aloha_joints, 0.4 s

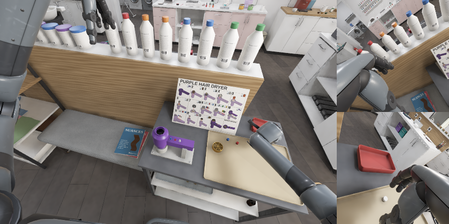R joints 15 44 -31 75 7 -66 91, 573 -475 930, 1 -2 -100, 50 -87 3, 63, tips 17 7 124, 27 86 125, 6 86 125, -13 41 67. L joints 59 59 -12 113 64 -112 44, 561 251 1471, 0 0 -100, -100 0 0, 96, tips 17 13 122, 29 -106 123, 6 -107 125, -18 -107 121. Torso joints 871. Base. Camera 128 8 1624, 66 7 -75, 10 -99 0
[1.036, 1.022, -0.204, 1.977, 1.113, -1.958, 0.759, 1.00, 0.017, 0.013, 0.122, 0.029, -0.106, 0.123, 0.006, -0.107, 0.125, -0.018, -0.107, 0.121, 0.260, 0.766, -0.547, 1.305, 0.125, -1.158, 1.583, 0.65, 0.017, 0.007, 0.124, 0.027, 0.086, 0.125, 0.006, 0.086, 0.125, -0.013, 0.041, 0.067, 0.871, 0.000, 0.000, 0.000]

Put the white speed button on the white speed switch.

[1.033, 1.022, -0.202, 1.978, 1.114, -1.958, 0.759, 1.00, 0.017, 0.013, 0.122, 0.029, -0.106, 0.123, 0.006, -0.107, 0.125, -0.018, -0.107, 0.121, 0.353, 0.678, -0.570, 0.977, 0.099, -1.015, 1.657, 0.66, 0.017, 0.007, 0.124, 0.027, 0.087, 0.125, 0.006, 0.087, 0.125, -0.013, 0.040, 0.066, 0.872, 0.000, 0.000, 0.000]
